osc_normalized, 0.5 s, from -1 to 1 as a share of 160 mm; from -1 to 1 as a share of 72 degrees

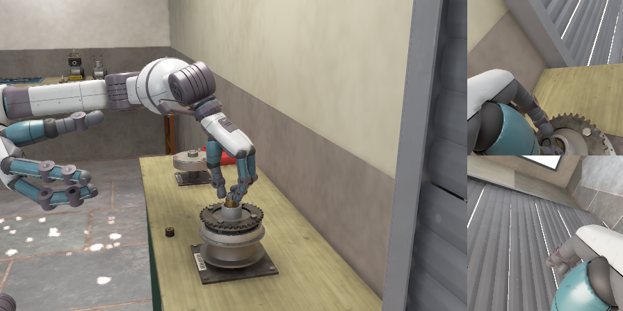R 617 -520 359, 99 -3 11, 1 -91 -41, 119, tips 21 -14 152, 30 130 154, 6 130 155. L 849 -233 170, 0 0 -100, -78 63 0, 8, tips 31 -41 153, 30 -81 155, 6 -58 147. Base. Camera 765 -1168 541, 9 95 -30, 100 -10 -1

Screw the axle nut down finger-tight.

[0.000, 0.000, 0.000, 0.000, 0.000, 0.000, -1.00, 0.000, 0.000, 0.000, 0.000, 0.000, 0.000, 0.000, 0.000, 0.000, 0.000, 0.000, 0.000, 0.000, 0.000, 0.000, 0.33, -0.051, 0.068, 0.000, 0.000, -0.046, 0.000, -0.003, -0.200, 0.037, 0.000, 0.000, 0.000]
